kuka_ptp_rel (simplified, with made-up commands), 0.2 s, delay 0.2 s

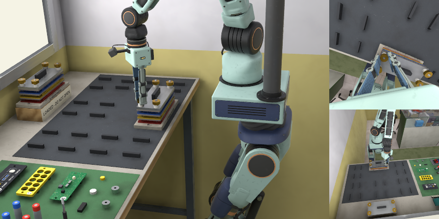R joints -70 23 -62 132 31 41 127, 360 89 109, 0 0 -100, 63 -78 0, 27. Torso joints 394. Base. Camera -194 1584 776, 27 -87 -41, -96 -28 -5

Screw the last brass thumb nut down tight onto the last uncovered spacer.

PTP_REL {A1 -0.30, A2 0.45, A3 -0.51, A4 -0.03, A5 0.63, A6 0.22, A7 2.76}
GRIP(42.0)
